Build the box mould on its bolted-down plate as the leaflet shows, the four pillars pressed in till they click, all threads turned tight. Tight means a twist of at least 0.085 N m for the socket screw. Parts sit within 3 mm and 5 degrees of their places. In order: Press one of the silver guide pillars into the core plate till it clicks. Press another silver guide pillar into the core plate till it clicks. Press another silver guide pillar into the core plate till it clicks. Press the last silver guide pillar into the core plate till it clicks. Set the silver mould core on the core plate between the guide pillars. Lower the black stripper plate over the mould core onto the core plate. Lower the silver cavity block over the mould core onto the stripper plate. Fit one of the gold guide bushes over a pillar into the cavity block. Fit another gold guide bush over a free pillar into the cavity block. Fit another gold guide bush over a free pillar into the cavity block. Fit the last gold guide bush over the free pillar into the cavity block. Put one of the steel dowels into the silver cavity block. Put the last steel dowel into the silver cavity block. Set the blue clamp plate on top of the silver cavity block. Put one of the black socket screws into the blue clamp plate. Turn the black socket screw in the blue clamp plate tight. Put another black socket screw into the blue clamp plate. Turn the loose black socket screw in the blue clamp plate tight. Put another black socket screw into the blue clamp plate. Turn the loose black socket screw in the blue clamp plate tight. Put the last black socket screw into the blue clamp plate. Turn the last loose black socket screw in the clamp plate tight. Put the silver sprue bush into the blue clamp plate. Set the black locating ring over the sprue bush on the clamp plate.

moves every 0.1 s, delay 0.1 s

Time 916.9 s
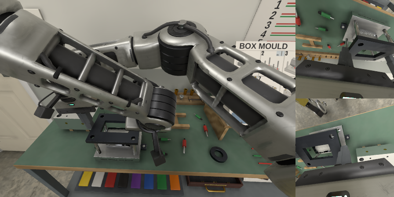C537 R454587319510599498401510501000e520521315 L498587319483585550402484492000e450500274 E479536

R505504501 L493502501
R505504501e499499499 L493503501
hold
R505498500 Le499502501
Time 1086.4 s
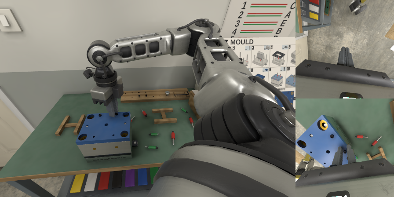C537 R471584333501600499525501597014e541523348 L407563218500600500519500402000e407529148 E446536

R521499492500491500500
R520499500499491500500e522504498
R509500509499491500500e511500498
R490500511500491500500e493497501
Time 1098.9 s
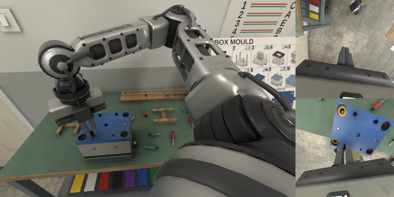C537 R461579307500600500581500559007e522515346 L407563218500600500519500402000e406529149 E446536

hold
hold
R500504500
R500507500
R500508500
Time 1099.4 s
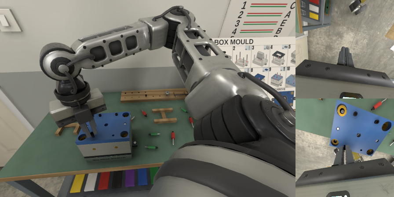C537 R461581307500600500581500559007e522516346 L407563218500600500519500402000e406529149 E446536

R500507500501503500500
R500504500501519500500
R500502500500537500500
R500502500499546500500
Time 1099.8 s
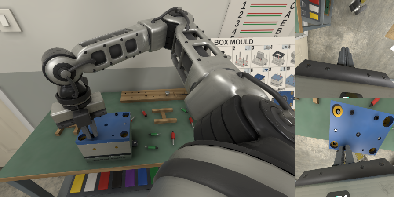C537 R461582307500600501590500543007e521516346 L407563218500600500519500402000e406529149 E446536

R500502500500544500500e499494498
R500502500500528500500
R500502500500511500510
R500502500500503500507
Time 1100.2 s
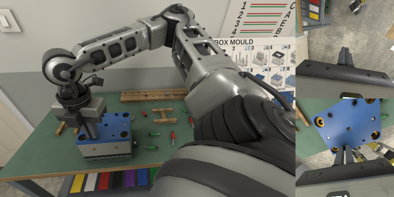C537 R461582307500600501600500495007e521515345 L407563218500600500519500402000e406529149 E446536

R500502499500500500500
R500502493500496500500
R500503489499492500500
R504502492499491500500
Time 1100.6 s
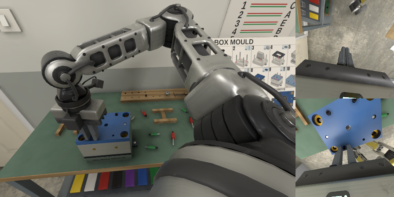C537 R461584305500600500600500497014e520515345 L407563218500600500519500402000e406529149 E446536

R507501499500491500500
R505500513500491500500
R501500524500491499500
R494500522501491499500
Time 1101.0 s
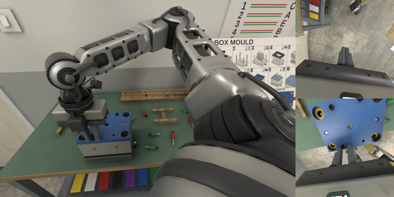C537 R462584307499600499599501511015e522516346 L407564218500600500519501402000e407529149 E446536

R489500506501491499500
R492500487501491500500
R501500477500491500500
R509499482500491501500
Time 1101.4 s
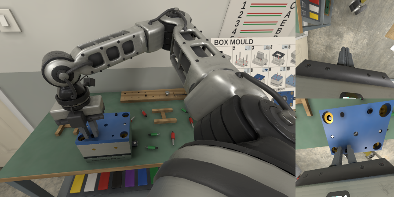C537 R460584307501600500597499524015e520517346 L407563218500600500519500402000e406529148 E446536

R511499497500491501500
R505500515500491500500
R496500523499491500500e509502502
R489501517500491499500
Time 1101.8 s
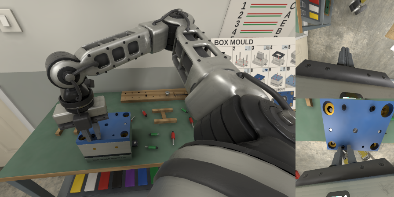C537 R462584308500600500593501538016e522517347 L407564218500600500519500402000e406529149 E446536

R488501502501491500500
R496500486501491500500
R508499479500491500500
R514499484499490501500
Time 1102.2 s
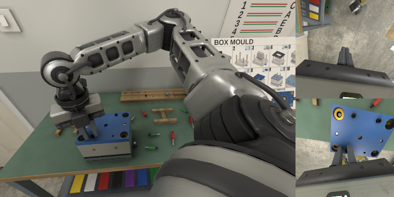C537 R459584308501600501588499548015e519517345 L407564218500600500519500402000e406529148 E446536

R513499500499491501500
R501500515500491500500
R489501521500491500500
R484501515501492499500
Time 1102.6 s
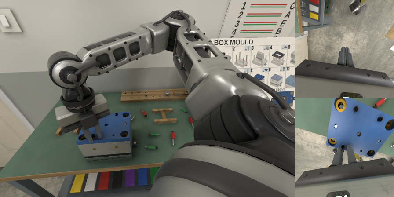C537 R462584308499600499579501562015e523518347 L407564218500600500519501402000e406529149 E446536

R488501499501491499500
R501500485501491500500
R513499481500491500500
R517499488499491500500
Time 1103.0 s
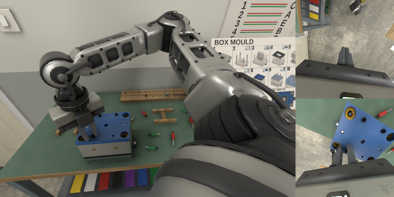C537 R460584307500600501570499572015e519518346 L407564218500600500519500402000e406529148 E446536

R512500503499491500500e516500503
R498500515499491500500
R485500517500491500500
R482501509501491500500
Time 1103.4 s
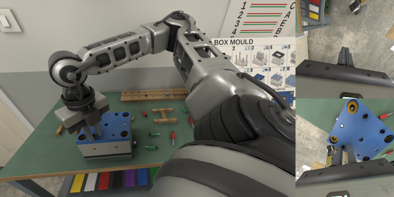C537 R462584308500600499559501581016e523518347 L407563218500600500519501402000e406529149 E446536

R489501496501491500500
R504500486500491500500
R518500485500491500500
R520500493499491500500
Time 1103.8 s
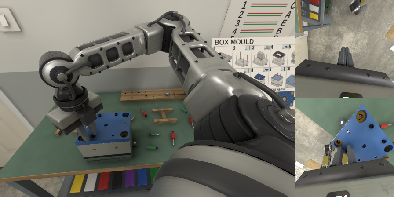C537 R460584306500600500547500588015e519518346 L407563218500600500519500402000e407529148 E446536

R511499506500491500500
R494500514500491500500
R480500512500491500500
R479500505501491500500
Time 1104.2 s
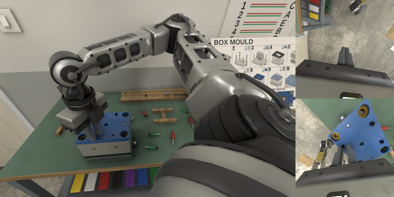C537 R462584308500600499534501594016e523520348 L407563218500600500519501402000e406529149 E446536

R489500493501491500500
R508500488500491500500e500495499
R522500491500491501500
R521500499499491500500
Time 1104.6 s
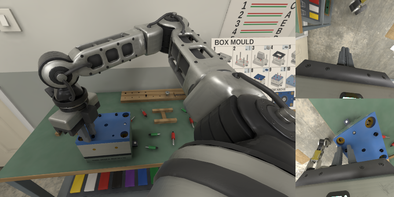C537 R459584307500600500523500597015e519519346 L407564218500600500519500402000e407529148 E446536

R509500509500491499500
R490500511500491500500
R477501506500491500500
R478500498501491501500
